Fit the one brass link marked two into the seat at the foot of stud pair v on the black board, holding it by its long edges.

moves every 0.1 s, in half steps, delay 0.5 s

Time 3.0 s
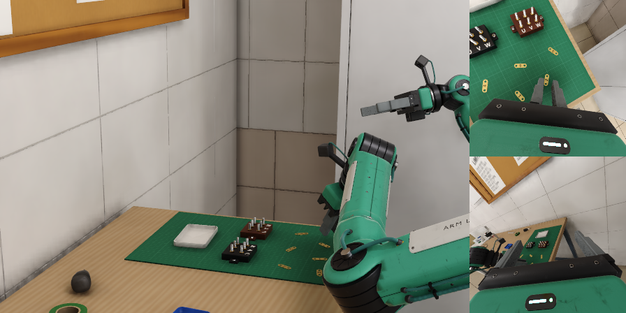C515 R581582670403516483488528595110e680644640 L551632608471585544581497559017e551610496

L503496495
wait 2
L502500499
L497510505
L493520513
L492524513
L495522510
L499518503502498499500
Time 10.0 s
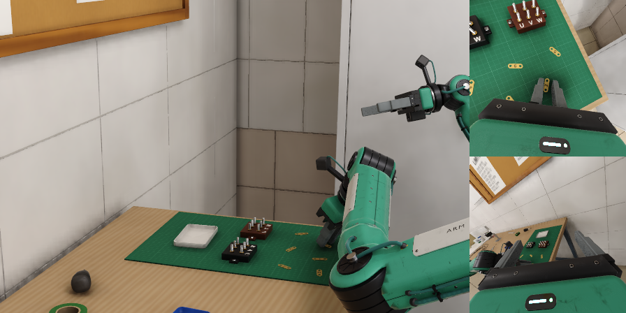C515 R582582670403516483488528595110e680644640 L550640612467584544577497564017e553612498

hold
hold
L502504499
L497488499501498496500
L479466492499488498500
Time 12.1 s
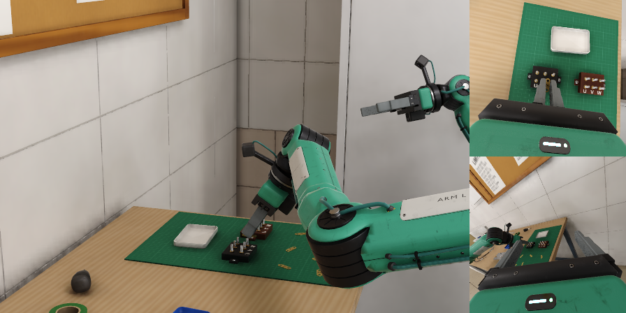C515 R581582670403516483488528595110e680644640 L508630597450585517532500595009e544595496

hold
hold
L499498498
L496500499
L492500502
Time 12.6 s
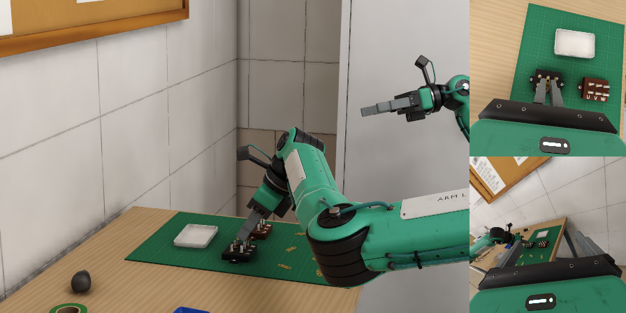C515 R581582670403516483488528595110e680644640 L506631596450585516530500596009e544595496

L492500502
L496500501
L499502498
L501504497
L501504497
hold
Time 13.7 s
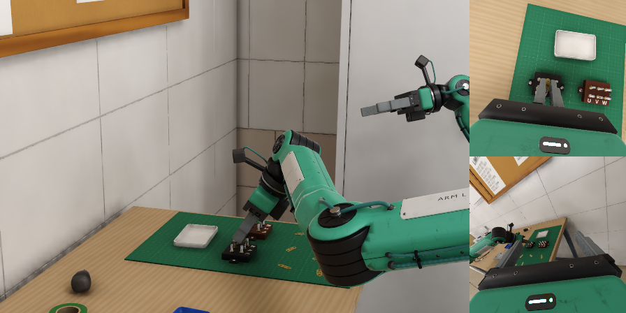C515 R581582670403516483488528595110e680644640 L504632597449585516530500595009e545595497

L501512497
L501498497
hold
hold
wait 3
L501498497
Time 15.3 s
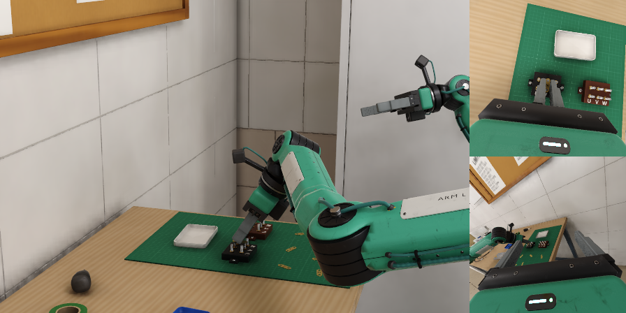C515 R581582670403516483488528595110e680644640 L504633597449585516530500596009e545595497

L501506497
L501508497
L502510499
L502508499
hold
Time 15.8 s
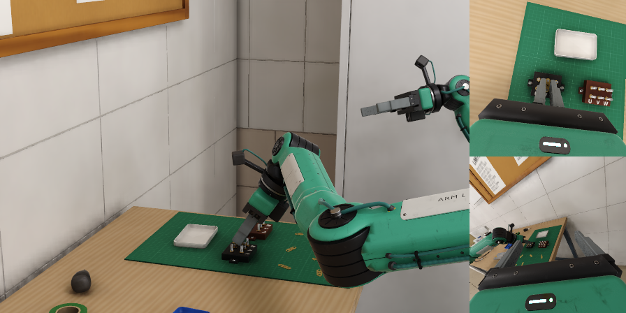C515 R581582670403516483488528595110e680644640 L504633597450585516530500595009e545596497

L501498497
hold
hold
hold
hold
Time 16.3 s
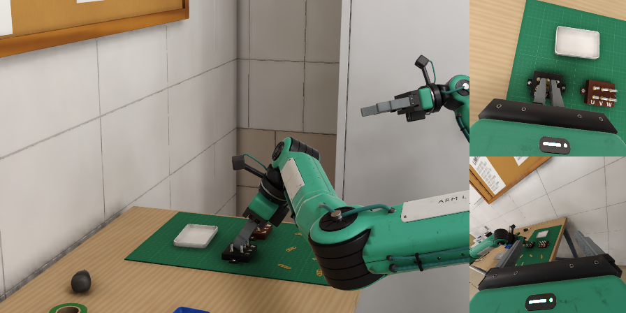C515 R581582670403516483488528595110e680644640 L504636597449585516530500596009e545597497

hold
L501498497500500500510
L501498497500500500505
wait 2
L502494499
L502490499
L501480497
L503468497
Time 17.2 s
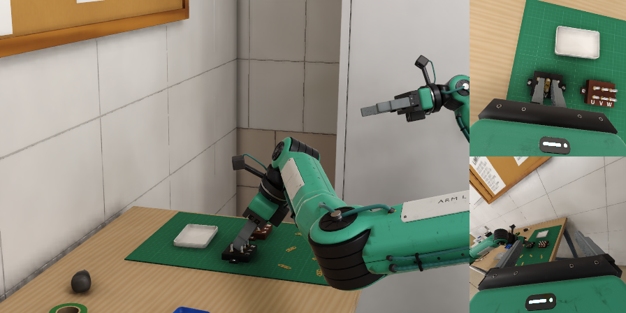C515 R581582670403516483488528595110e680644640 L504636597450585516530500595014e545597497

L509452495500500500503
L522430491
L538416486500500500534
L555418481
L562430478500500500532e489470491
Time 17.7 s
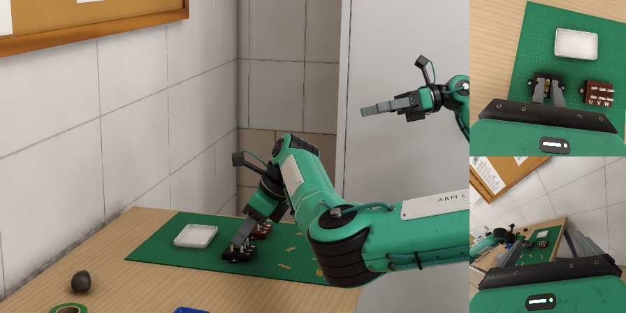C515 R581582670403516483488528595110e680644640 L504633597450585516530500595014e545596497

L559446480e486458490
L543462484e490464495
L522482491
hold
hold
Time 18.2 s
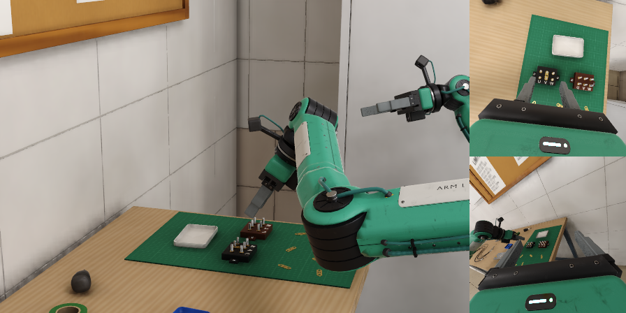C515 R581582670403516483488528595110e680644640 L512616595450585516530499595051e542589495

hold
hold
hold
hold
hold
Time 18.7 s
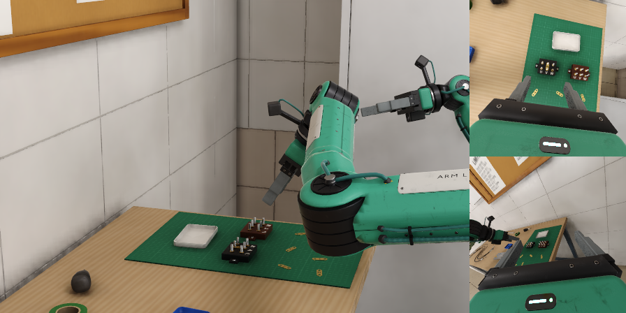C515 R581582670403516483488528595110e680644640 L521608592450585516530499595069e540583494

hold
hold
hold
hold
hold
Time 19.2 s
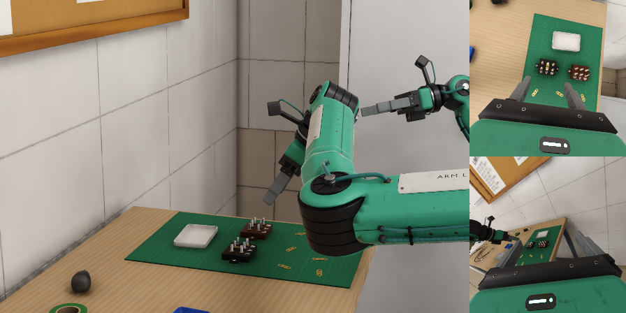C515 R581582670403516483488528595110e680644640 L521608592450585516530500595069e540583494

hold
hold
hold
hold
hold
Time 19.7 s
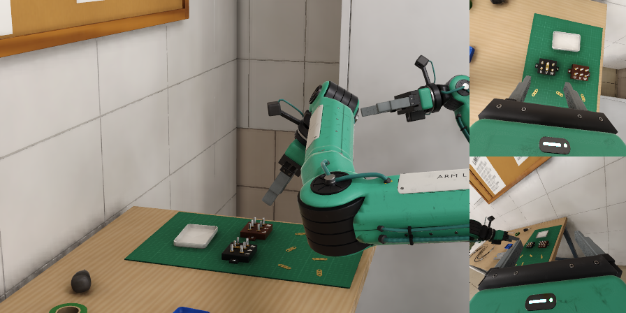C515 R581582670403516483488528595110e680644640 L521608592450585516530500595069e540583494

done
